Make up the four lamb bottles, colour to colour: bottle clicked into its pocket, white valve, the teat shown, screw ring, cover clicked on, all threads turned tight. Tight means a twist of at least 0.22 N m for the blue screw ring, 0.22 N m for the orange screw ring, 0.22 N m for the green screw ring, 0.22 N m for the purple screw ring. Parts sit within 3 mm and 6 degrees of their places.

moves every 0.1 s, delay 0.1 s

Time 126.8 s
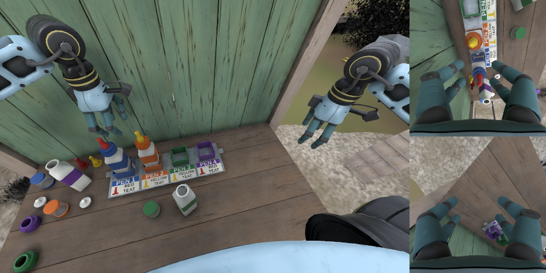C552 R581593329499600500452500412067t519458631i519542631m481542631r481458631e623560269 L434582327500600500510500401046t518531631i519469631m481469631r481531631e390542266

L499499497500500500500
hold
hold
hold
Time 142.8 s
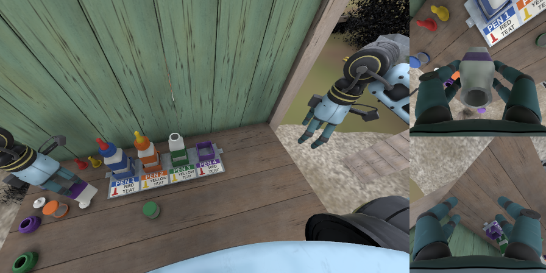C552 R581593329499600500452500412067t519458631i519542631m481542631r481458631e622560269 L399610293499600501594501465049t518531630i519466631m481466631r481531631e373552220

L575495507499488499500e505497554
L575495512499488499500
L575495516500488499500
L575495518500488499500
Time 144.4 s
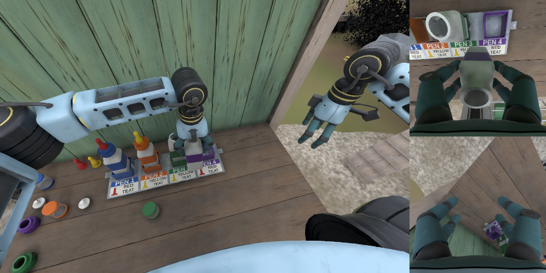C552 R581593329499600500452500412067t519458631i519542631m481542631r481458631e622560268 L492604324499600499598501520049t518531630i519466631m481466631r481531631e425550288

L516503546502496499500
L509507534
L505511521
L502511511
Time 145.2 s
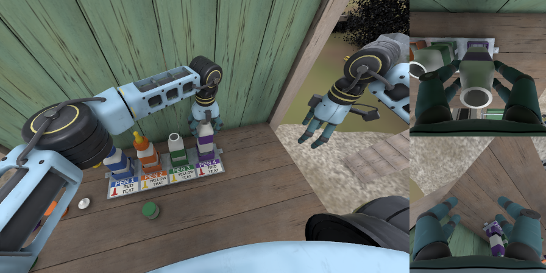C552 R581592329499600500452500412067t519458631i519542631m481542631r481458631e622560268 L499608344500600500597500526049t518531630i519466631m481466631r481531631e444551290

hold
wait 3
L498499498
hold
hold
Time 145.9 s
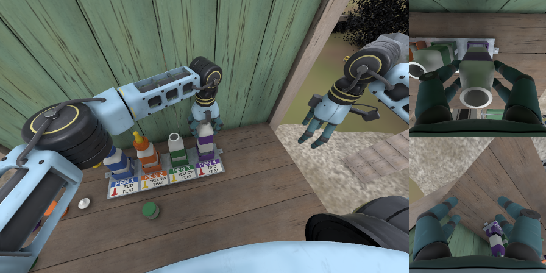C552 R581593329499600500452500412067t519458631i519542631m481542631r481458631e622560268 L499608344500600500597500526049t518531630i519466631m481466631r481531631e443551290

hold
hold
L500503499
L500507500
L500511499
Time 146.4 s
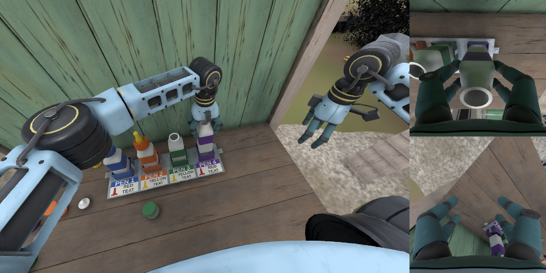C552 R581593329499600500452500412067t519458631i519542631m481542631r481458631e622560268 L499608344500600500597500526049t518531630i519466631m481466631r481531631e443551290

L499513499500500499500
L499516498
L499519499
L499522499
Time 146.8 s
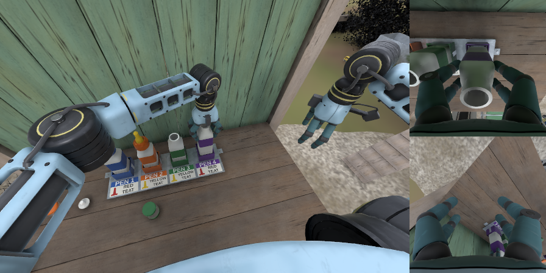C552 R581593329499600500452500412067t519458631i519542631m481542631r481458631e622560268 L499613344500600500597500526049t518531630i519466631m481466631r481531631e443554290

L499523498
L499522498
L500522498
L500519498
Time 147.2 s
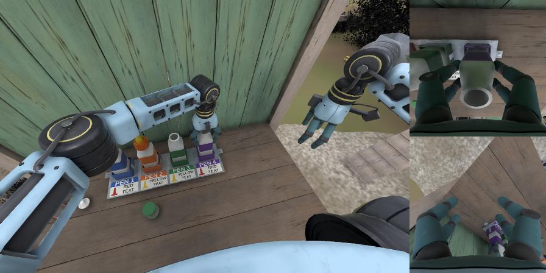C552 R581593329499600500452500412067t519458631i519542631m481542631r481458631e622560268 L499621344500600500597500526049t518531630i519466631m481466631r481531631e444557290

L499516498
L499516499
L499515498499500500500
L499510498
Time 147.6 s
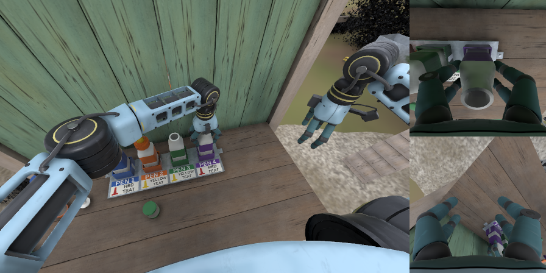C552 R581593329499600500452500412067t519458631i519542631m481542631r481458631e622560269 L499623345500600501597500526049t518532630i519467631m481466631r481532631e445559291

L499505498
L499500498
L499496498
L500495498
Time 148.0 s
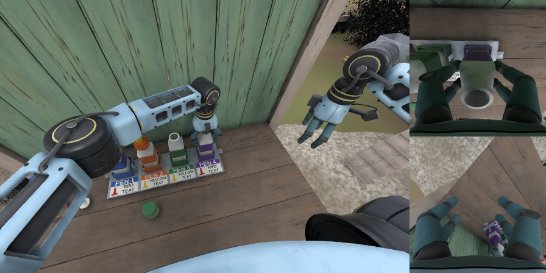C552 R581593329499600500452500412067t519458631i519542631m481542631r481458631e622560268 L499622345500600500597500526049t518532630i519467631m481467631r481532631e445558290

hold
hold
L499496497
hold
hold
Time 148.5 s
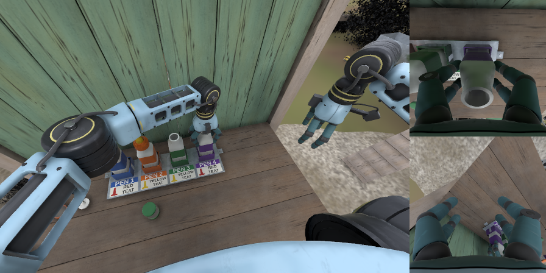C552 R581592328499600500452500412067t519458631i519542631m481542631r481458631e622560267 L499622344500600500597500526049t518532630i519467631m481466631r481532631e445558289

hold
L500497497t500488498i500519496m500519496r500481496
L500498497t500499500i500499500m500499500r500499500
Lt500502500i500498500m500498500r500502500
L499497497t500504500i500496500m500496500r500504500
L499487498t500506500i500495500m500495500r500507500
L499475499t500506500i500495500m500495500
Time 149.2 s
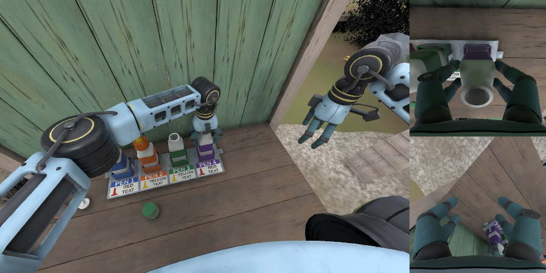C552 R581592328499600500452500412067t519458631i519542631m481542631r481458631e622560268 L499622344500600500597500526055t518535630i519463631m481463631r481535631e444558290

L499462499t500503500i500498500m500498500r500504500
L499454498r500501500
L496453496t500500501
L493459493500499500500
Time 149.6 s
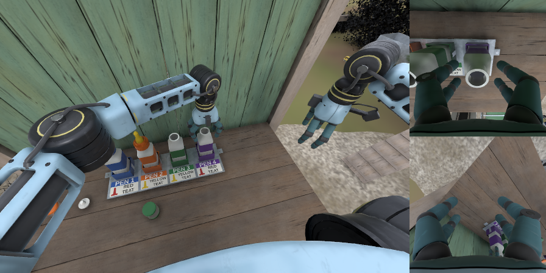C552 R581593329499600500452500412067t519458631i519542631m481542631r481458631e622560268 L499611344500600500597500526064t518540630i519460631m481460631r481540631e443553290

L484471486500498500500
L474483477499497500500
L461495467499494500500
L452505459499492500500
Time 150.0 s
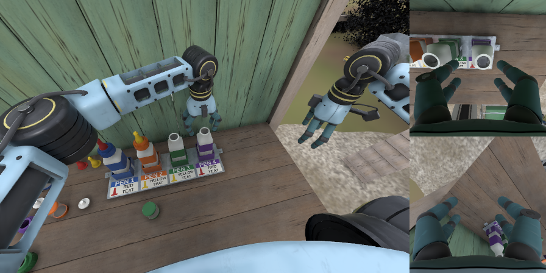C552 R581593329499600500452500412067t519458631i519542631m481542631r481458631e622560268 L495600340500600501596499527064t518540631i519460631m481460631r481540631e436548290

L445512454499489500500
L443516452499488500500
L441518452499487500500
L440518453499486500500
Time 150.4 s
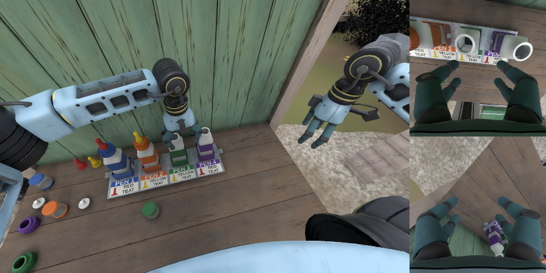C552 R581592329499600500452500412067t519458631i519542631m481542631r481458631e622560268 L479602327501600501593499538064t518540631i519460631m481460631r481540631e413549284

L439519455498486501500
L438519457498486501500
L437520459498486500500
L435520462499486500500
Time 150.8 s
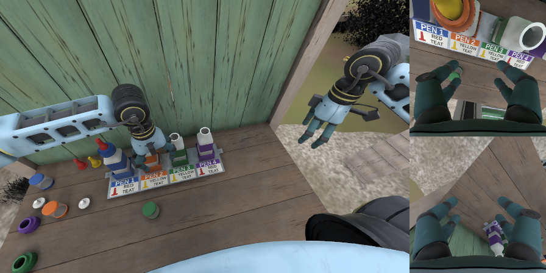C552 R581592329499600500452500412067t519458631i519542631m481542631r481458631e622560268 L459608312501600501585499552064t518540631i519460631m481460631r481540631e393552271

L433520465499486500500
L432520467499486501500
L431520470499486501500
L431520472499487501500
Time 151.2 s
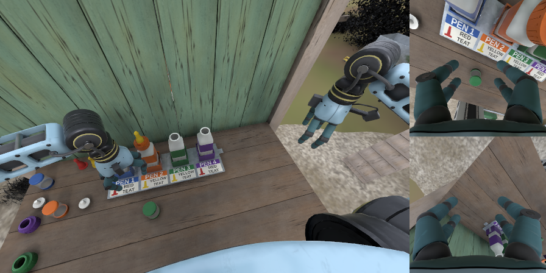C552 R581592329499600500452500412067t519458631i519542631m481542631r481458631e622560268 L434616299501600501574499567064t518540631i519460631m481460631r481540631e377554243

L430520475499487501500
L430520477499487501500
L433519480499489501500
L439518482500491501500
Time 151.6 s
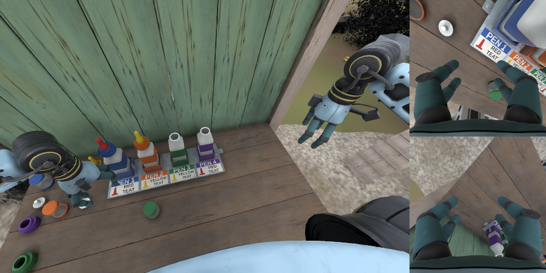C552 R581592329499600500452500412067t519458631i519542631m481542631r481458631e622560268 L414622292501600500565499576064t518540631i519460631m481460631r481540631e374554227

L450519486500494501500
L462520489500496501500
L477521493
L488519497
